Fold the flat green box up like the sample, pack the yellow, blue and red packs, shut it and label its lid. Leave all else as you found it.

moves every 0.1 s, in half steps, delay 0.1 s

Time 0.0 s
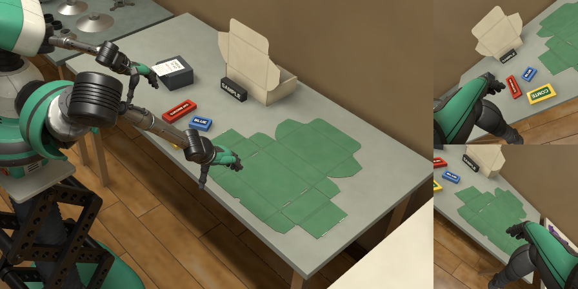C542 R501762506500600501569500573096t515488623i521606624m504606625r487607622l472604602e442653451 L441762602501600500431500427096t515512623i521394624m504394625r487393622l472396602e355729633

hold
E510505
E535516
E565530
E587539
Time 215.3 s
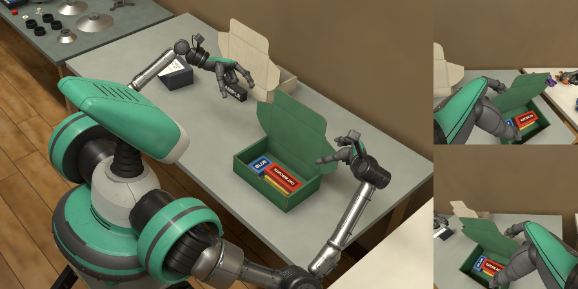C542 R583744515438557554565499576082t515497625i523593626m506597625r490540566l479539560e551764420 L522745587544557431415501447078t515498625i524406626m506403626r490460566l479461560e418760573

R536468565509494502500t500510500i500489500m500488500 L570468526497506492500t500490500i500509500m500512500
R530472570509494502500t500510500i500489500m500488500 L573470520497504492500t500487500i500510500m500512500
R515482565507496501500t500510500i500490500m500488500 L566482506498504493500i500511500m500512500
R502494557507498501500t500509500i500495500m500495500 L555494494500502494500t500498500i500500499m500501500r500500499l500499499
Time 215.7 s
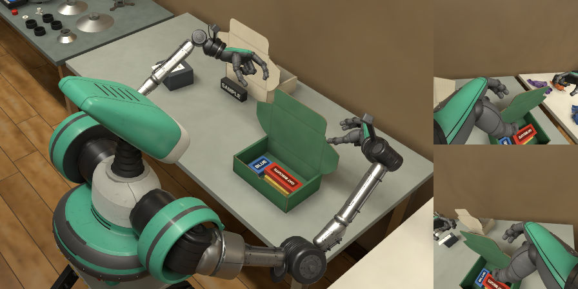C542 R590738529434552554561496579057t515510625i524581626m506582626r490540566l479539560e552755436 L537738592543553427413505452053t515486625i524418626m506418626r490460566l479461560e435753572

R491504542t500498500i500499500m500499500 L540504484498500496500t500494499i500503499m500503499r500500497l500499498
R485508527t500503499i500497499m500497499r500500499l500501499 L524510481t500499500i500503500m500503500r501500500l500500499
R488506511t500500499i500498500m500498500r500501500l500501500 L509508487t500498499i500504500m500504499r500500501
R495502503t500505500 L502502494t500501500i500501500m500501500l500500501
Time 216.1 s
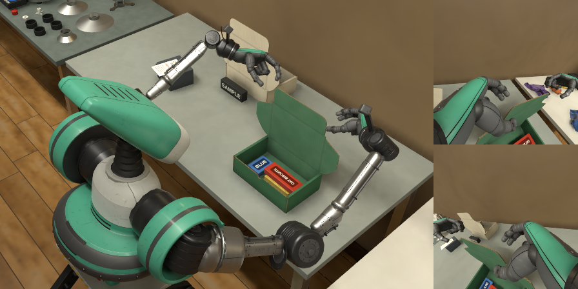C542 R588739537433551554561494579048t515514624i524576625m506577625r490540566l479539559e551756440 L545740589544551426412506452044t515482624i524422625m506423625r490460565l479461559e439754570

Rt500503500i500499500m500499500 Lt500498500i500501500m500501500
R496502502t501508499i500496499m500496499r500500498l500500498 L501502496t500500501
R481514513t500501500i500499500m500499500r500499500l500499500 L510514479e496508499
R467526527i500501500m500501500 L521524463t500501500e497516495
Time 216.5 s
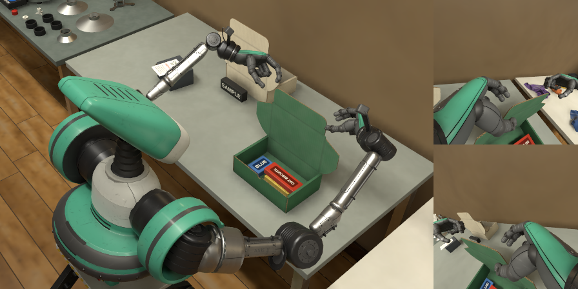C542 R587740538434551555561494579039t515520624i524573625m506574625r490541565l479540559e551757440 L545740588544551426412506452042t515481625i524424625m506424625r490460566l478461560e439755570

R457530535l500500501 L526528454
R460528532 L525530455
R476518519 L515518473
hold
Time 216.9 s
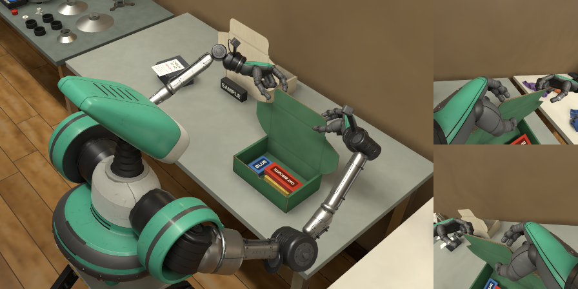C542 R579746545434551555561494579043t515518624i524575625m506576625r490540566l478539559e548762441 L550747579544551426412506452043t515482624i524424625m506425625r490460566l478461560e439759568

hold
hold
R500498500501500498500t500506500i500496500m500495500 L500500500t500495500i500505500m500505500
L501500498501500498500
Ri500496500 Lt500495500i500505500m500505500
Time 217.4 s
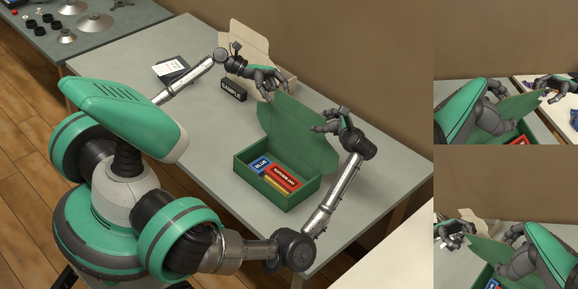C542 R579746545434551555561493579038t515520624i524573625m506573625r490540566l478539559e548762441 L551747578544551426412506452038t515480624i524426625m506427625r490460566l478461560e439759568

Rt500504500i500496500m500495500 Lt500496500i500505500m500505500
Rt500504500i500496500 Lt500496500i500505500m500505500
Rt500504500i500496500m500495500 Lt500496500i500505500m500505500
Rt500504500i500496500m500495500 Lt500496500i500505500m500505500
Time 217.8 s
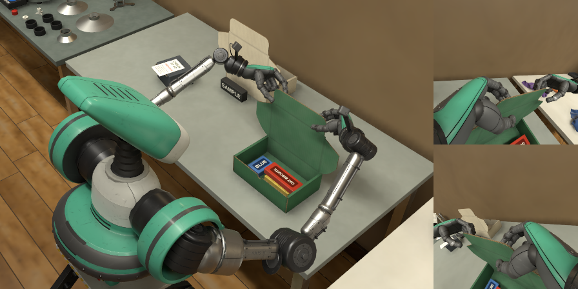C542 R579746545434551555561493579027t515526624i524568625m506568625r490540566l478539559e548762441 L551747578544551426413507452027t515475624i524432625m506433625r490460566l478461560e439759568

Rt500504500i500496500m500495500 Lt500495500i500505500m500505500
Rt500504500i500496500m500495500 Lt500495500i500506500m500505500
Rt500504500i500496500m500495500 Lt500495500i500506500m500505500
Rt500504500i500496500m500495500 Lt500495500i500506500m500505500
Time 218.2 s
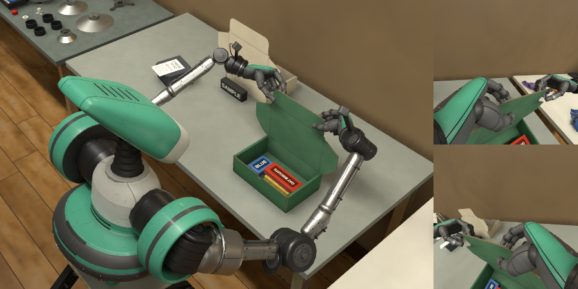C542 R579746545434551555561493579017t515530624i524563625m506562625r490540566l478539559e548762441 L551747578544551426413507452016t515469625i524438626m506439625r490460566l478461560e439759568

Rt500505500i500496500m500495500 Lt500495500i500502500m500505500
Rt500505500i500496500m500495500 Lt500495500m500505500
Rt500505500i500496500m500495500 Lt500495500m500505500
Rt500505500i500496500m500495500 Lt500495500m500500499
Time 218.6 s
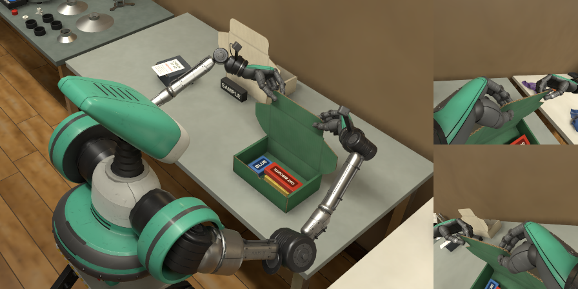C542 R579746545434551555561493579006t516536625i524559625m506556625r490540566l478539559e548762441 L551747578544551426413507452006t516464625i524441626m506445626r490460566l478461560e439759568

R498500499501500498500t499500500i500496500m500496500 L498498499501500498500t499495500
R497500497506500492500i500495500m500497500 L497500497506500492500t500499499i500502499m500502499
R495502496513500485500i500495500m500500499 L495500496513500485500t500493497i499506498m500507498r500500499l501500499
R492502494519500477500t500505499i499499500m500498499 L493502496519500477500t502486494i498509497m500510497r500500497l501500497
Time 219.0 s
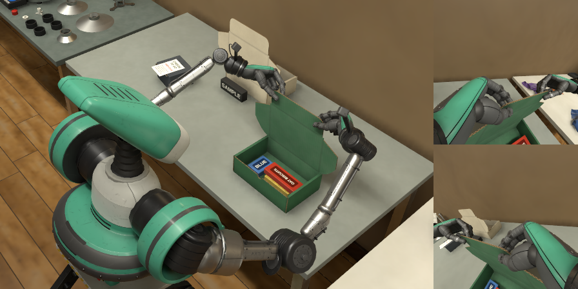C542 R579746545436552557560488579002t515536625i524554626m506552626r490540566l478539559e547764439 L551747578546552428413512452002t515460625i524442625m506445625r490460566l478461560e438761567

R491504492523498473500t501513496i498497498m500495497r500501498l501500498e489534472 L490504494523500473500t502481492i498509497m499510496
R485506490525498471500t502520493i498493496m499492496r500500497 L485506490523500470500r500500497
R483510486525500471500t502521492i498490496m499491496l501500497 L483508486523500470500t500482493r500500497l501500498
R482510484525500471500i498489496m499492496r500500497 L482510484525500471500t500483493i498509497l501500498
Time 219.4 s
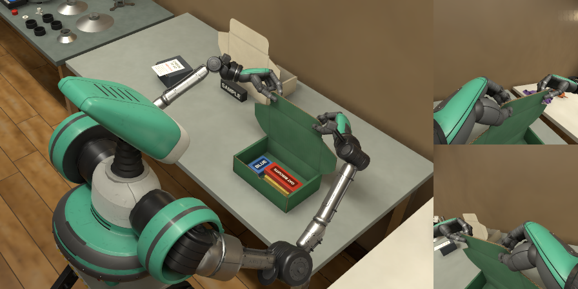C542 R577747543445553564556466576000t516539624i523555625m506551624r490540565l479539558e545770435 L549747577556553436417534456000t517458624i523443625m506448625r490460563l479461557e433768566

R480512486525500471500t500518492i497489495r500500497l500500498 L482514484525500471500r500500497l500500498
R482516487525498471500t499518493i497488495r500500497l500500498 L483516486525502471500i499510496r500500497l500500498
R483520489525498471500t499517493r500500497l500500498 L486520488525502471500
R485522490525500471500 L488522490525500471500t498484493i499512496m500507496r500499497l500499498
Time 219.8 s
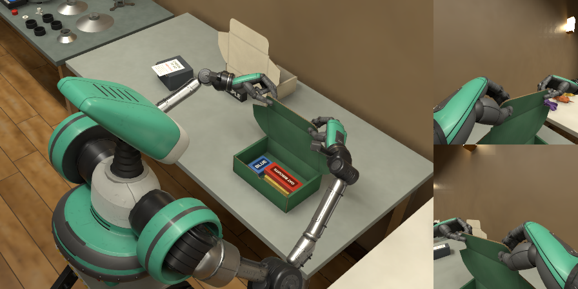C542 R573748539458550576544438565000t517541624i523556626m505550624r491540561l479539555e538781429 L545749573569550447429562467000t518458624i524442626m506448625r490460560l479461554e426779560

R487526491525500471500t498516493r500500497l500501498 L488524490525500471500
R488530495525498471500 L491526492525502471500
R493532499522498471500t497515494i498485494r499501498l500501498 L497528495525502471500t495485494i497513495r500499499l500499499
R496534502522498471500 L501530498523500473500
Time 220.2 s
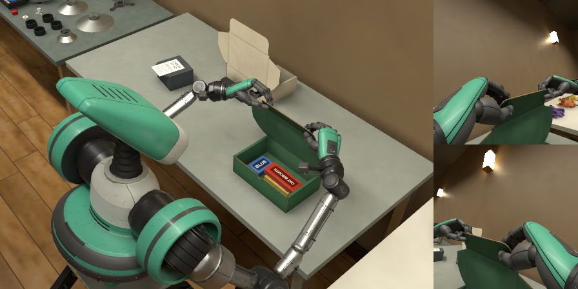C542 R570750537469542585528418551000t518542623i523557626m505551625r491540558l479540553e530789429 L542751571579543456445582480000t519457623i525441626m506448625r490459557l478460552e426787551

R497536503523498470500 L503530500523500473500
R496534505525498471500t497515494i497487495m500490495r500501499l500501499 L502528501525500471500i497509496r499499499l500499499
R499534504523498473500e481508513 L503528500525500471500
R500536506522498471500i497490496r500502499e496502502 L504528501525500471500e524508475
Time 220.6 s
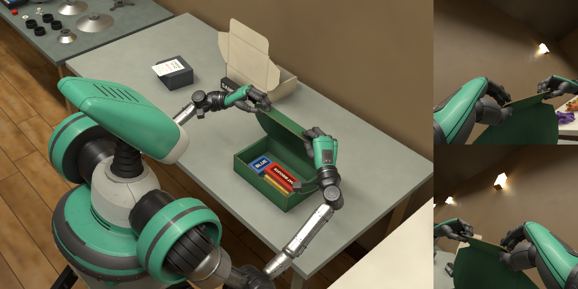C542 R570755537477531592509406534000t516540624i525554625m506553625r490541557l478541552e523793434 L541757570587532464464593497000t517459624i523445624m506447625r490458556l478458551e431793542

R499538507522500471500e502498501 L506528502525502471500t497483492i499506498m499510495r500499499e516500493
R501540508523498473500e502496510 L507530504523502470500e513494503
R502542510522498471500e506492518 L509530505523500470500e519490503
R502538510518498476500e510490516 L508528506521500476500t498481492i500503499
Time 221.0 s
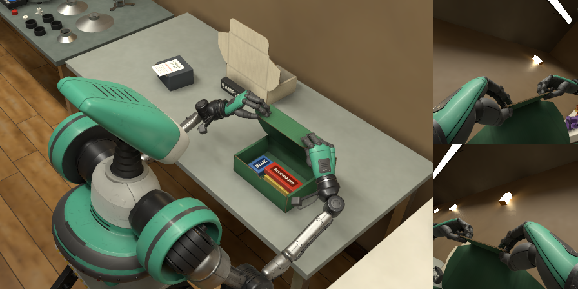C542 R571760537483517597488402516000t515540624i524554625m507555626r490542556l478542551e524792435 L542762571593518468486598515000t515460624i523447624m506446625r490457556l478458551e434792541

R502534510513498482500e508490515 L506524505516502482500
R502528507506498490500 L506516505508502491500
R502520507
L505504504500500503500
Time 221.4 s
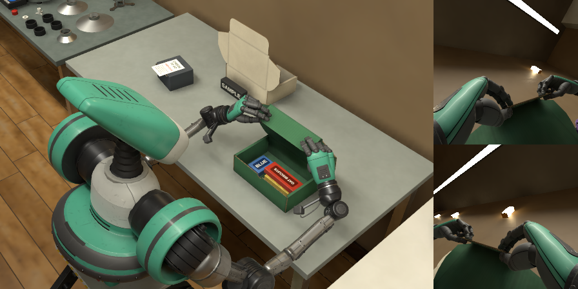C542 R571763537485508598476403505000t514541624i524554625m508557627r490542556l478542551e525790438 L543765571595510470498597525000t514460624i523447624m506444626r490457556l478458551e437791541

Rt502514494i497492496m497484492
L503504503i499502499m499514493
R500514506493500502500t502511496i498494497m499487494 L503502503t499486495m499511495
R502506504488502511500t502504499i500498500m502494498 L503496503492502512500t500496499i500501500m500504499e485500511
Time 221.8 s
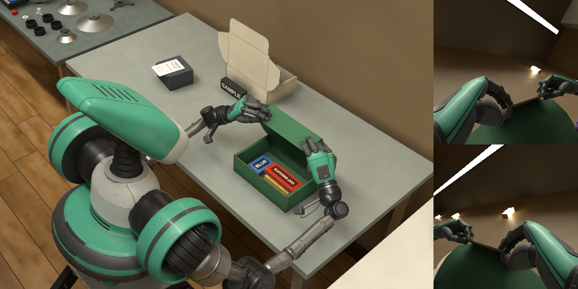C542 R571763538484509598476403505000t511541623i523553624m504557627r490542556l478542551e525790438 L543765571595510470498597525000t514460624i523446624m506444626r490457556l478458551e437791541

R499498504482504518500t502500500i501501501m503500500 L503488505485504521500t500501500i501500500m501500500
R496494502478502523500t501499500i501501500m501501500 L502484504479504524500t501501500i501499500m500498500
R496492499476500525500t501498500i501502500m501501500 L497484500479502524500t500501500i500498500m500497500
R500486484482500521500t500497500i500502499m501501499 L482482503485500521500t500501499i500497500m500497500
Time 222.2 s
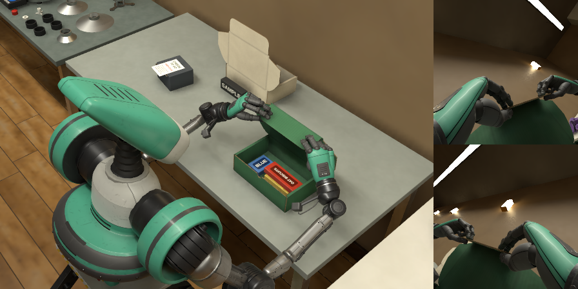C542 R571761537484518597489402517003t513540624i524556625m507560627r490542556l478542551e525792432 L543763572592519466485598514003t514463624i524446624m506443626r490457556l478458551e432791544

R505484470486500517500t500494500i500505499m500505498r500499501l500499501 L468480512489500517500t500506500i500493501m500494500r500501501l500501501
R514478456483500517500t501488500i500510499m499509497r500499504l500499504 L459476520486500517500t500512500i500487501m500490500r500501502l500500503e448492530
R520476452480500520500t502484500i499517499m499515497l500499503 L458476527483502523500t501516500i500482501m500486499r500500505l500501504
R527478460478498523500t501484501i500519499m499512500r500499507l501499505e539468439 L466478531481502528500t501514500i500485501m500487500r500501504l501502506
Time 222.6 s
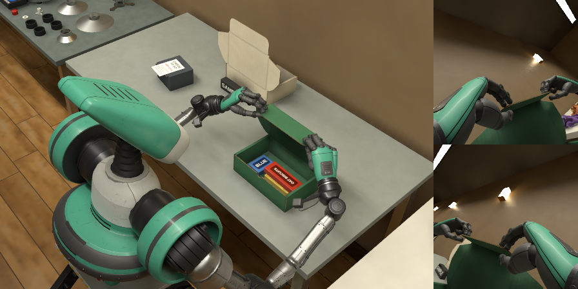C542 R572758530481529594502405530020t514531624i525566625m507567625r490541559l478541553e529790421 L536758575589528464471596503020t514470624i524436625m506435626r490458557l478458553e422789550

R532482469474498525500i499513500l501499504e547458448 L476482535481502531500i500492500m500492500r500501507
R535488480472496526500i500502501m499501501r500499505l501499504e547452464 L487490536481504531500l501501502
R535494490472496526500t501498500i500496501r500500502 L497494537480504533500r500501504l500500502
R536494494471496525500 L502496538481504534500r500500502
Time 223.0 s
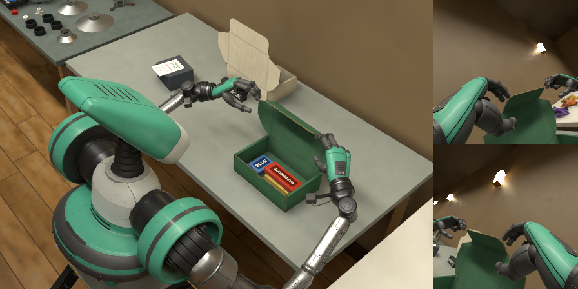C542 R579755524471542586518414548045t514518625i524579625m506576625r490540565l479539558e539780412 L531755582580542456450586491042t515482624i524425625m506424625r490459564l478460557e416780560

R538496493471496525500r500500501l500500501 L500496537481504534500
R538496493472496524500 L501494535481504531500l501500501
R536496494472498524500 L501496535483504533500
R532496496472500524500 L502498531483500533500
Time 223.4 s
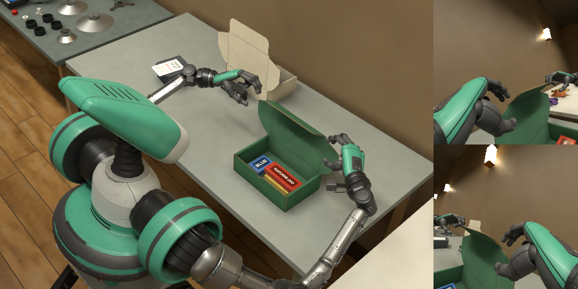C542 R586754523460553575531431565043t515518624i524576625m506576625r490540566l479539559e547769413 L531755590566553447430569482043t515482624i524425625m506424625r490459566l478460559e418769568

R528498498472504524500 L504498529483496533500
R523498498475510520500 L503500524485490530500
R518500500474516518500 L503500518487484528500
R514502502474520518500 L507502511487480528500
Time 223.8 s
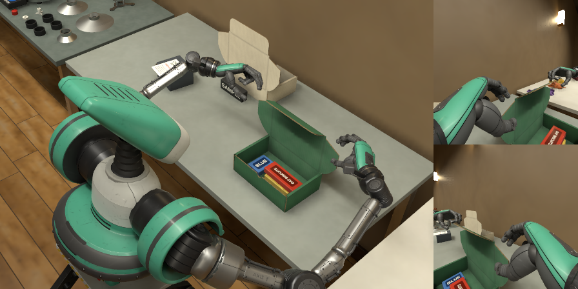C542 R592754522453560565544452576043t515518624i524576625m506576625r490540566l479539560e551762413 L531755596556560442417548470043t515482624i524425625m506424625r490459566l479460559e419762572

R512500505474522518500 L508502509488478529500
R510502506476524516500 L508504509489478528500
R510502506476524516500 L508502509489476528500
R510504503476524516500e513464498 L508502509487476528500
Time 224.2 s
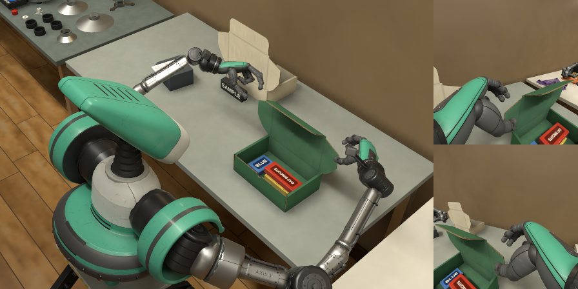C542 R594755523455566561562474574043t515518624i524576625m506576625r490540566l479539560e553755411 L533756598551566445416527453043t515482624i524425625m506424625r490459566l479460559e418756574

R509502505476524516500 L508502509488476527500
R510502506474524518500 L508504509489476528500
R510502506474522518500 L506504508489478528500
R510502506477522515500 L508502509488478527500e519468506
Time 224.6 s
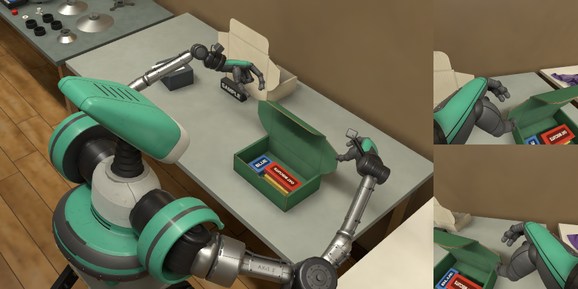C542 R597756524456571556576496565043t515518624i524576625m506576625r490540566l479539560e556749414 L534757600547571448422505437043t515482624i524425625m506424625r490459566l479460559e421750576

R509502505478520513500 L506502508491480523500
R507502504482516511500 L506500505494484519500
R504500501488510508500 L505502504495490515500
R502500501495506503500 L502500501496494507500
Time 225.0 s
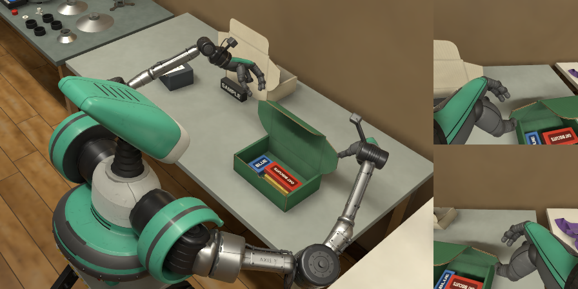C542 R599757525457574551584512553043t515518624i524576625m506576625r490540566l479539560e557745418 L536758602542575448432488427043t515482624i524425625m506424625r490459566l479460559e425745576

hold
hold
hold
R490508502 L501510490500502500500
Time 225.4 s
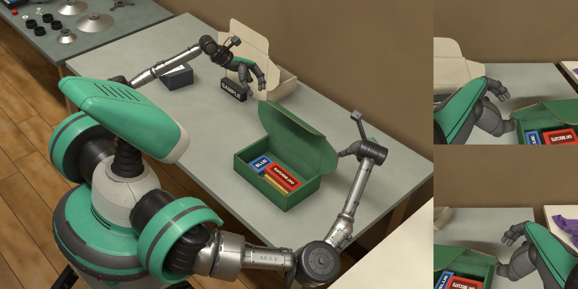C542 R599757525457575551585514551043t515518624i524576625m506576625r490540566l479539560e557745418 L536758602542575448434486426043t515482624i524425625m506424625r490459566l479460559e425745576

R480518504 L503520481
R475524508 L505526478
R473528514 L509526477
R474532518 L512530476
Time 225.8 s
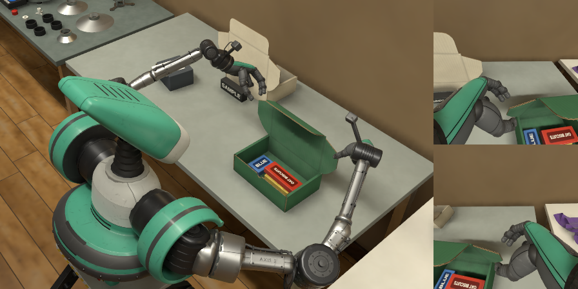C542 R595761527457575551585514552043t515518624i524576625m506576625r490540566l479539560e556747417 L537762598541575448433486427043t515482624i524425625m506424625r490459566l479460559e424747576

R479532519 L512530476
R482528518 L513526479
R487520515 L511520483
R494512508 L508512491
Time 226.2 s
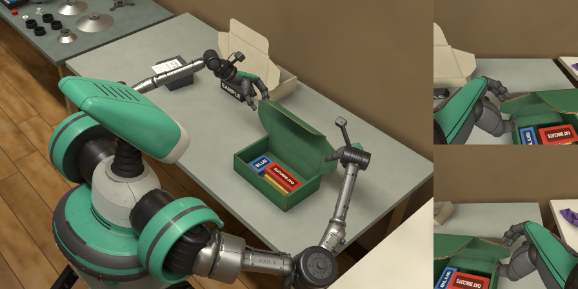C542 R590768531457575551585514552043t515518624i524576625m506576625r490540566l479539560e556750418 L539768594541575448433486427043t515482624i524425625m506424625r490459566l479460559e424750575

hold
hold
hold
Rt500505500i500495500m500495500 Lt500495500i500504500m500505500
hold
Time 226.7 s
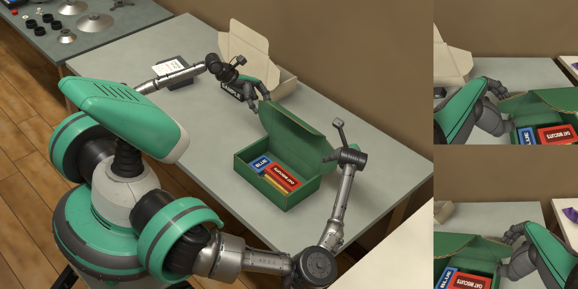C542 R590769531457575551585514552043t515518624i524576625m506576625r490540566l479539560e555750418 L540769593541575448433486427042t515482624i524425625m506424625r490459566l479460559e425750575

Ri500495500m500495500 Lt500495500i500504500m500505500
Rt500504500i500495500m500495500 Lt500496500i500504500m500505500
Rt500504500i500495500m500495500 Lt500496500i500504500m500505500
Rt500504500i500495500m500495500 Lt500496500i500504500m500505500
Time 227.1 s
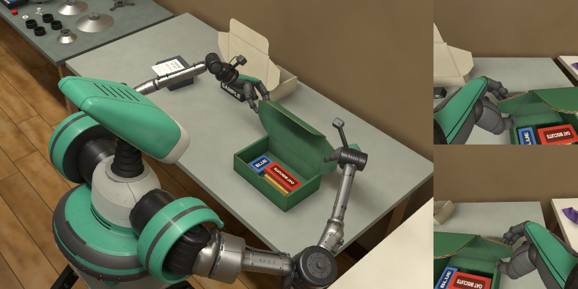C542 R590769531457575551585514552029t515524624i524568625m506568625r490540566l479539560e555750418 L540769593541575448433486427029t515475624i524431625m506432626r490459566l479460559e425750575

Rt500504500i500495500m500495500 Lt500496500i500504500m500506500
Rt500504500i500495500m500495500 Lt500496500i500504500m500500499
Rt500504500i500495500m500495500 Lt500496500i500504500
Rt499505500i500495500m500495500 L498498499t500496500i500504500
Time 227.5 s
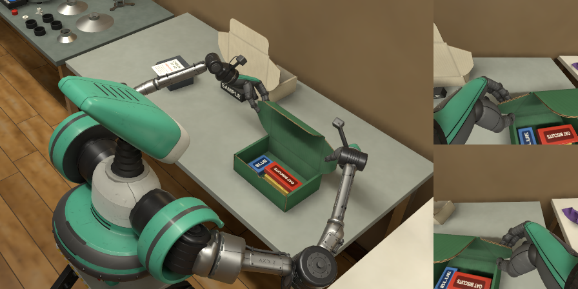C542 R590769531457575551585514552018t516529624i524562625m506562626r490540566l479539560e555750418 L540769593541575448433486427021t515471624i524436625m506434625r490459566l479460559e425750575

Rt499505500i500495500m501500500 Lt500496500i500504500m500499500
R497498500t500505500i500494500 Lt499496500i500504500
Rt500505500i500494500 Lt499496500i500504500m500499500
Rt500505500 Lt500496500i500499500
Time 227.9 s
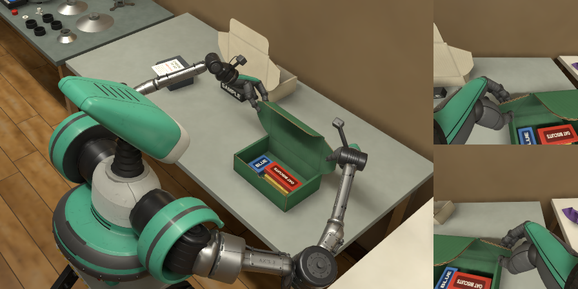C542 R590769531457575551585514551009t515535625i524556626m507562626r490540566l479539560e555750418 L540769593541575448433486427014t515466624i524440625m506433625r490459566l479460559e425750575

Rt500505500i499500500 Lt500496500
Rt500505500 Lt500496500
Rt500505500 Lt500496500
Rt500502499i500496499m499498499 Lt500496500m500499501
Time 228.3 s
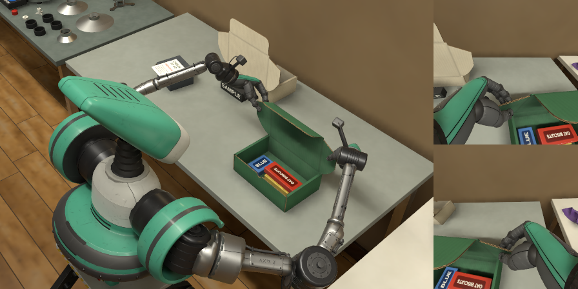C542 R590769531457575551585514552004t515540625i524557626m507562626r490540566l479539560e555750418 L540769593541575448433486427011t515461624i524438625m506432625r490459566l479460559e425750575

Rt501507497i499493498m499495498r500500498l500500499 Lt500496500
Rt501512495i498490497m499492497r500500497l501500497 Lt500498499i500502500m500501500
Rt502515493i498490496m500493497 Lt501493497i499505499m500505498r500500498l500500499
Rt502515494i498490496m500494498r500500497l501501497 Lt500499500i500505500m500505500r500501500l500501500
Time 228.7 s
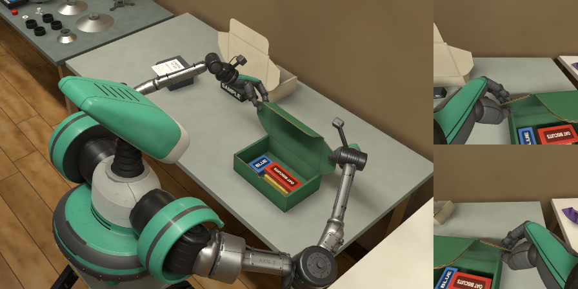C542 R590769531457575551585514551000t515542624i524554626m506558624r490540564l479539557e555750418 L540769593541575448433486427005t515457623i524440625m506433625r490459566l479460559e425750575

Rr500500497l501500498 Li500504500m500504500r500500501
Rl500500498 Lt499505501i500499500m500503501r500500501
Rr500500497l500500498 Lm500505500
hold
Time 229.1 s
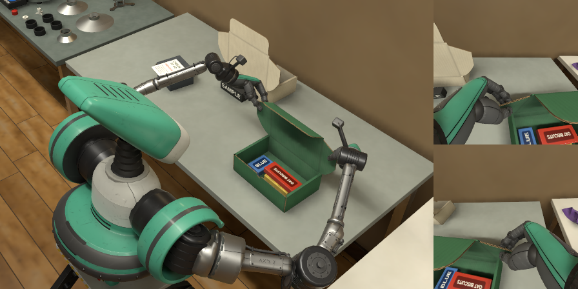C542 R590769531457575551585514551000t515542623i524554625m506557624r490540561l479540555e555750418 L540769593541575448433486427005t515460624i524441625m506438625r490460566l479461559e425750575

Rr500501497l500501498 Lm500505500
Lt501494499i500503500m500502499
Lt502488496i499506498m500504497r500500497l501499498
Rr499501498l500501498 Lt502483493i499508497m500505496
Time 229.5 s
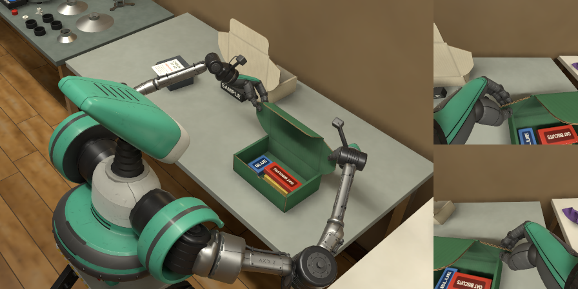C542 R590769531457575551585514551000t515542623i524554625m506557624r490541558l479540553e555750418 L540769593541575448433486427001t515458624i523443625m506441625r490460565l479461559e425750575

Lt501486494m500507496r500500497l501500497
Li499506498m499508497r500500497l500500498
Rr500502499 Lr500500497l500500498
Lr500500497l500500498
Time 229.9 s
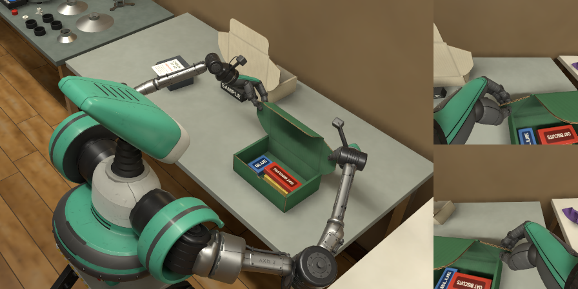C542 R590769531457575551585514551000t515542623i524554625m506557624r490542556l478541551e555750418 L540769593541575448433486427000t515456623i523444624m506441624r490460562l479461556e425750575

Lr500500497l501499498
hold
Lr500499497l500499498
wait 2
Lr499499499l500499498
hold
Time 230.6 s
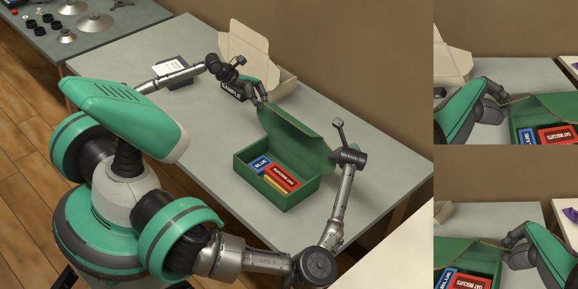C542 R590769531457575551585514551000t515542623i524554625m506557624r490543556l478541551e555750418 L540769593541575448433486427000t515456623i523444624m506441625r490458557l478458551e425750575

hold
Lr500499499
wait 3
R495500496498506499500 L495500496500496500500
R488500492500514497500 L491500489503486500500
R481502489500524497500t503514494i498490496m499494497 L485502484504476501500
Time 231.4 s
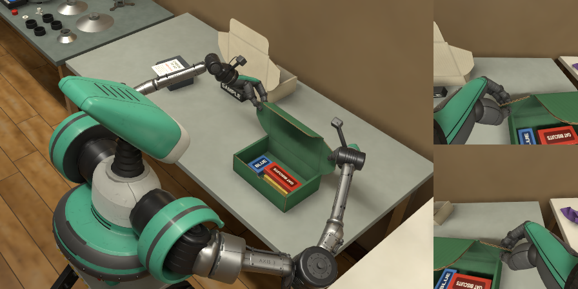C542 R589769531460575553587513547000t515542623i524554625m506558624r490543556l478541551e555750416 L539770592544575451437487424000t515456623i523444624m506441625r490458556l478458551e422751575

R473502488498532496500 L481504479504470501500
R471504488498534496500e499494476 L482506474506466500500
R468506491500534494500 L483506470506464500500
R465506494500536494500 L485508469504464501500e489500501
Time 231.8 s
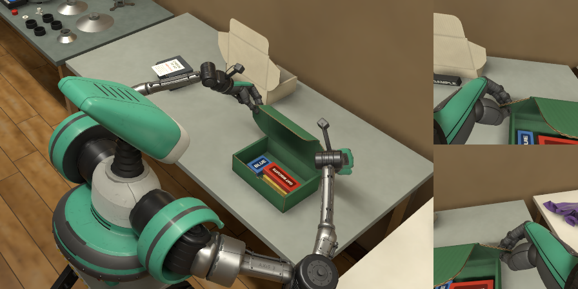C542 R584770528478577560597510524000t514542623i525553625m506558624r490543556l478541551e555750411 L536770588554577467457491410000t514456623i523444624m506440625r490458556l478458551e416751576

R464508496500536494500 L489508467504464501500e500502500
R463508500500534494500 L494508466504464498500e511508496
R462510507501534496500t505513495i497492497m500492496 L499510465505466497500
R461510512502534494500 L501512462505466497500
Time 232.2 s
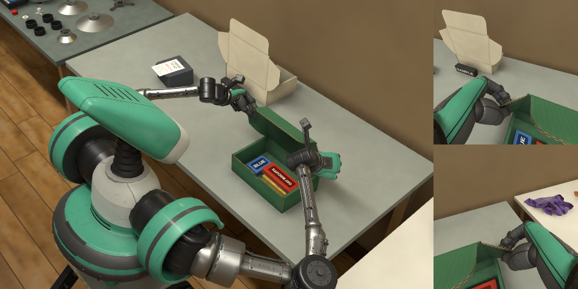C542 R579771527499577564600505496000t514543623i525554625m506558624r490543556l478541551e555752414 L534771583563577486484496401000t514456623i524443625m506441625r490458556l478458551e417752575

R461512512504534493500 L501512462505466497500
R461514514505532491500i497488495m500495497 L503516463505466494500t501488496i498509497r500499500
R462518517506530490500 L504518461508468491500
R458524512510526488500 L501526462510474488500i499509497m500504498
